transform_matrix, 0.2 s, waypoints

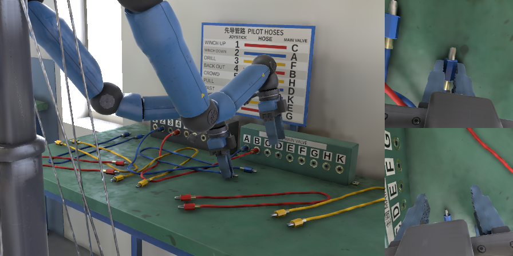R 595 -296 140, 4 -25 -97, -98 -18 0, 60. L 511 -174 20, 10 -25 -96, -96 -27 -2, 16. Base. Camera -579 -870 495, 77 59 -25, 62 -79 2
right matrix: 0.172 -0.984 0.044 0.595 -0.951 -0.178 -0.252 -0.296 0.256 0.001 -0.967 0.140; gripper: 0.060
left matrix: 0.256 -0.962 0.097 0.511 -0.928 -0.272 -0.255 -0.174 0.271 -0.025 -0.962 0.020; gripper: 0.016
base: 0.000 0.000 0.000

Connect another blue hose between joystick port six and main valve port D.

right matrix: 0.180 -0.983 0.045 0.592 -0.950 -0.185 -0.252 -0.259 0.256 0.002 -0.967 0.146
left matrix: 0.143 -0.975 0.173 0.511 -0.936 -0.190 -0.297 -0.173 0.323 -0.119 -0.939 0.029; gripper: 0.000
